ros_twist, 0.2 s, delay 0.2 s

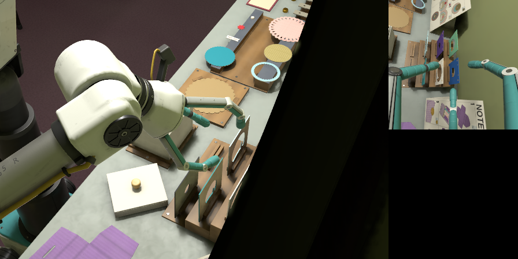R 570 -54 348, 42 53 -74, 86 -50 12, 68, tips 0 -40 200, 36 20 200, -36 20 200. Base. Camera 742 -569 978, -26 61 -75, 91 41 1

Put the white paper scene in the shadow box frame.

twist: {linear: {x: 0.047, y: 0.071, z: -0.138}, angular: {x: 0.01, y: 0.11, z: 0.56}}
gripper: {position: 0.034}
thumb: {thumb_x: 0.000, thumb_y: 0.009, thumb_z: 0.000}
index: {index_x: -0.034, index_y: -0.019, index_z: 0.000}
middle: {middle_x: 0.029, middle_y: -0.019, middle_z: 0.000}
cmd_vel: {linear: {x: 0.000, y: 0.000}, angular: {z: 0.00}}
